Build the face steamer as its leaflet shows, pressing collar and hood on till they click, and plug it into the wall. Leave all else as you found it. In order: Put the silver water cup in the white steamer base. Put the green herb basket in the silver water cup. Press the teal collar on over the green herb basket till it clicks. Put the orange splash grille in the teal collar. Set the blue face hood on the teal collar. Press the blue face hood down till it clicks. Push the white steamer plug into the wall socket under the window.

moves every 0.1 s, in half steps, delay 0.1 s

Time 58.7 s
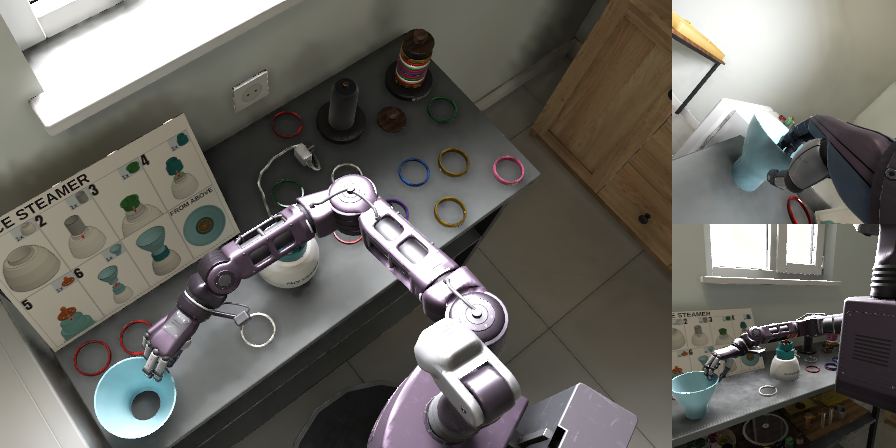C566 R445800312468586460446448433017t513524605i520553606m506554605r492534556l482533550e527769377

Rt500505500i500493500m500495500
Rt500505500i500493500m500495500
Rt500505500i500493499m500495500
Rt500505500i500494499m500494500
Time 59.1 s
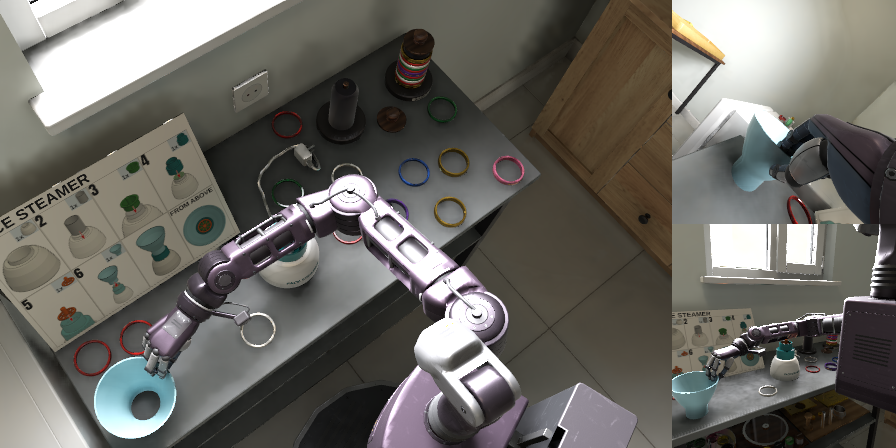C566 R445800312468586460446448433005t513530605i520546606m506548605r492534556l482533550e527769377

Rt500505500m500494500
R501488499t500502499i499498499m500499499
R503470500t502522490i496489495m499492494r500500498l500500499e499470507
R515454510501502501500t506539475i494480489m498483488l500500498
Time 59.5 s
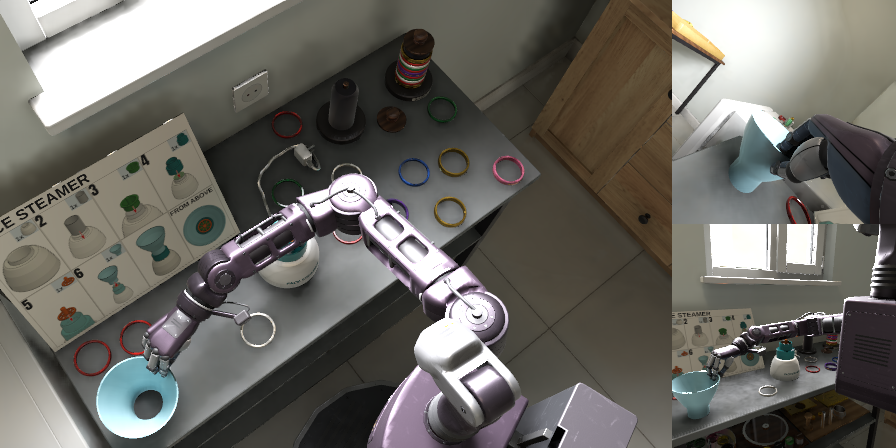C566 R445798312468586460446448433000t513533604i520543605m506545605r492534555l482533550e527766378

R534446526501508501500t509546461i493474483m497477483r500500497l501500498
R549442544500512500500t510543462i493473482m497476482l501500498
R559438554499514501500t510543463r500500498l501500498
R565438560499514501500t510542464i492472482m497475482r500500498
